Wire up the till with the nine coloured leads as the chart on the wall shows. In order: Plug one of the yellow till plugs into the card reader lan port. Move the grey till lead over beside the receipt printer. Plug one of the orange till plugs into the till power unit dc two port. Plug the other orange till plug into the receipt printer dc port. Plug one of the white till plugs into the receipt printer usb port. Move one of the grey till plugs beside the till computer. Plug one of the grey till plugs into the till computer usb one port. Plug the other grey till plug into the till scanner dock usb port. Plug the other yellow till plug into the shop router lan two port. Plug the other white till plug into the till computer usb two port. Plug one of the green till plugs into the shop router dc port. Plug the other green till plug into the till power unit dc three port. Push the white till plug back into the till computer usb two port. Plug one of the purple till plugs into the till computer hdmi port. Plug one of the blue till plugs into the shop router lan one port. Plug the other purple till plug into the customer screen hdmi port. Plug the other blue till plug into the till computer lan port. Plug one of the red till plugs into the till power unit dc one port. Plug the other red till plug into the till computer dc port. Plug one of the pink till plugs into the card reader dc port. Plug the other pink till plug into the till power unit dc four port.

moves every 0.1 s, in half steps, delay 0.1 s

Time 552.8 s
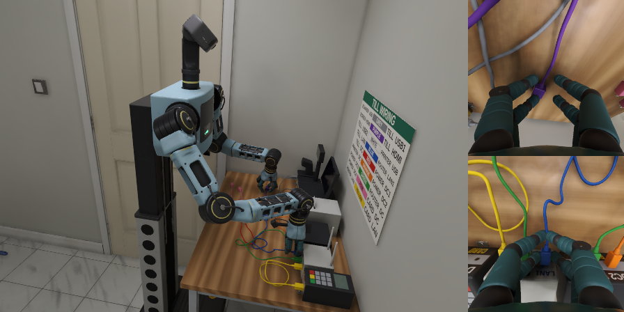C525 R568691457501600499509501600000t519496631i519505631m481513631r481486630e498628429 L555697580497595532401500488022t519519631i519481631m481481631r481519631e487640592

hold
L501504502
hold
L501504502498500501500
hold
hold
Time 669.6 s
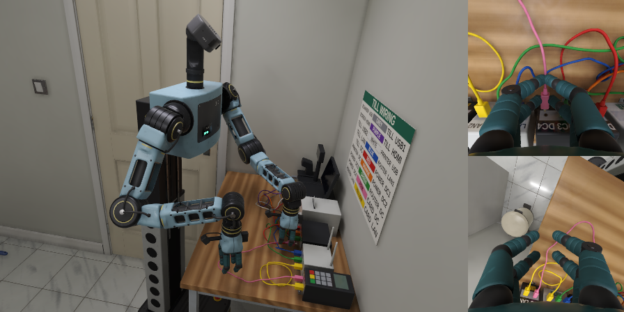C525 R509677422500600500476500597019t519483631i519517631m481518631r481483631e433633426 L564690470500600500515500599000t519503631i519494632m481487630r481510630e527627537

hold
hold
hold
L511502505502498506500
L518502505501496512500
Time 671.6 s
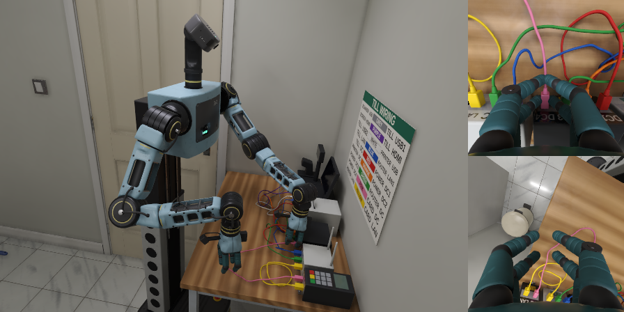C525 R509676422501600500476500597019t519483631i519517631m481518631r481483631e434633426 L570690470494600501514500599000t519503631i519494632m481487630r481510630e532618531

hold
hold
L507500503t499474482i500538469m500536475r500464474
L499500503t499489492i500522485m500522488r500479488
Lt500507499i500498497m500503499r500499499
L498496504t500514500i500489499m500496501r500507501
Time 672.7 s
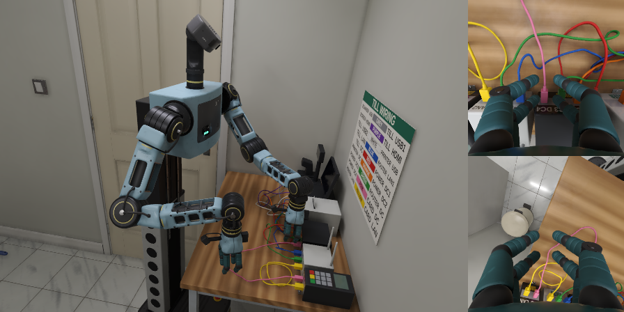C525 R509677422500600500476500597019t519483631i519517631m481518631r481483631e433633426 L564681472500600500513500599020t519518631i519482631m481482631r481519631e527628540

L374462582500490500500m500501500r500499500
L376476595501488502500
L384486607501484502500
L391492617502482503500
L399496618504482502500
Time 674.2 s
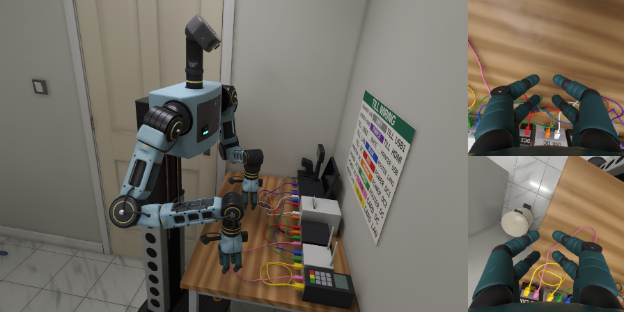C525 R509677422500600500476500597019t519483631i519517631m481518631r481483631e433633426 L527675507500600500495500600019t519518631i519482631m481483631r481518631e503643576

hold
hold
hold
hold
hold
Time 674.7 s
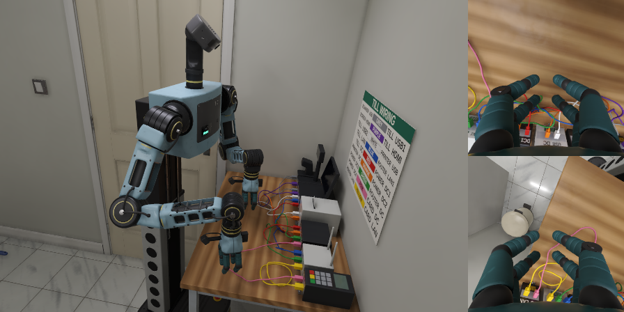C525 R509677422500600500476500597019t519483631i519517631m481518631r481483631e433633426 L528675507500600500495500600019t519518631i519482631m481483631r481518631e503643576

L499500503
hold
hold
hold
hold
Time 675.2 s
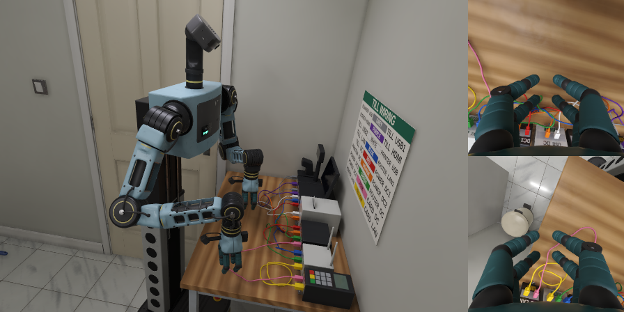C525 R509677422500600500476500597019t519483631i519517631m481518631r481483631e433633426 L527675507500600500495500600019t519518631i519482631m481483631r481518631e503643576

done
